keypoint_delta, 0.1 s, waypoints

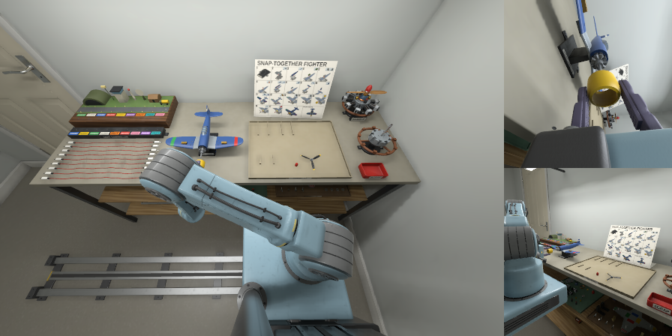R -236 656 403, 0 5 100, 4 -100 5, 41. Base. Camera 722, 0 85 53, 100 0 0

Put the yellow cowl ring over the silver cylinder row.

R496503518497497498499516500 B500500500
